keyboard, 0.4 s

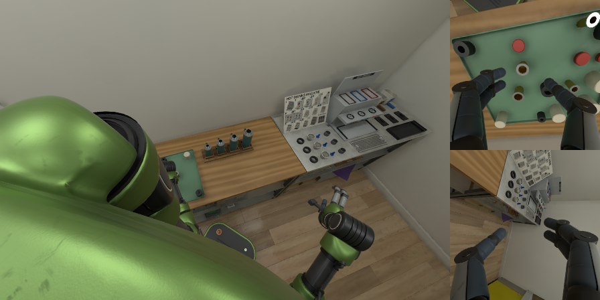R 437 625 170, 52 45 72, 26 -89 37, 62, tips 0 -40 146, 12 39 147, -12 39 147. L -347 870 301, 2 100 0, -100 2 -6, 63, tips 0 41 145, 12 -39 147, -12 -40 147. Base. Head 31 58. Camera 1008, 0 84 54, 100 0 0

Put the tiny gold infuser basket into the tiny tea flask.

L> a73 f23 s72 q6
